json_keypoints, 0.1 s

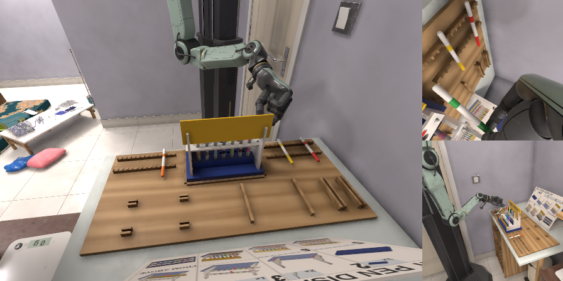R 64 562 168, 79 45 -42, -54 83 -13, 0, tips 19 44 148, 22 69 151, 8 54 78, -13 50 70. Base. Camera 453 913 489, -39 -68 -62, -86 51 -1
{"arm": {"points": [-30.3, 507.5, 218.4, 69.4, 553.4, 169.0, 58.5, 570.0, 166.4], "thumb": [19.4, 44.1, 148.5], "index": [21.5, 68.5, 150.6], "middle": [8.2, 54.0, 78.3], "ring": [-13.2, 50.4, 69.7]}, "base": [0.0, 0.0, 0.000]}

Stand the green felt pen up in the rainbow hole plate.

{"arm": {"points": [-19.4, 492.7, 215.8, 88.7, 535.5, 184.5, 79.4, 553.1, 182.4], "thumb": [20.4, 51.7, 146.2], "index": [22.5, 61.0, 148.4], "middle": [8.2, 54.0, 78.1], "ring": [-13.2, 50.4, 69.6]}, "base": [0.0, -0.1, 0.000]}
